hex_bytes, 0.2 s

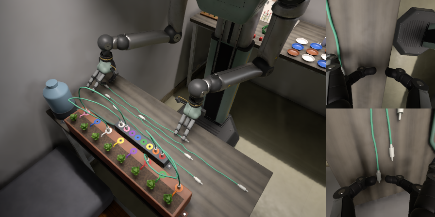R -299 813 863, -14 98 -13, -69 -19 -70, 17, tips 0 -18 129, 23 103 129, 0 17 131, -23 103 129. L 137 843 618, 0 100 0, 63 0 78, 17, tips 0 18 129, 23 -98 133, 0 -17 131, -23 -103 129. Base. Camera 855, 0 76 64, 100 0 0

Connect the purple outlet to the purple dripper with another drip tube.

800800800800800800DD48008008008008008008008008008008008007F666277B8EA807800DCF800800800800816819800800800800800800800800800
